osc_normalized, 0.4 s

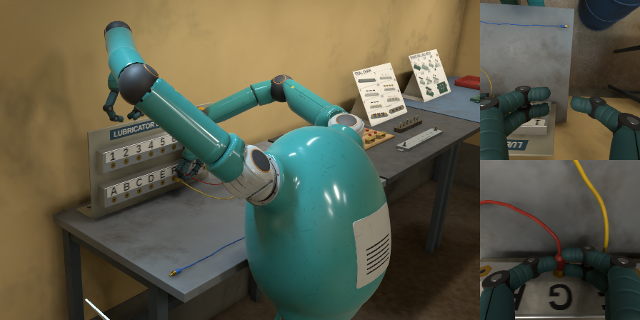R 583 -114 60, 23 1 -97, -7 100 0, 5, tips 0 -12 129, 12 10 130, -12 11 131. L 438 268 386, -13 1 -99, 1 100 1, 24, tips 0 22 129, 12 -20 130, -12 -20 130. Base. Camera -756 1201 861, 60 -72 -36, -75 -65 5

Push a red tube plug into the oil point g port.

[0.035, -0.001, 0.005, 0.000, 0.000, 0.000, 1.00, 0.000, 0.000, 0.000, 0.000, 0.000, 0.000, 0.000, 0.000, 0.000, 0.000, 0.000, 0.000, 0.000, 0.000, 0.000, 0.62, 0.000, 0.000, 0.000, 0.000, 0.000, 0.000, 0.000, 0.000, 0.000, 0.000, 0.000, 0.000]
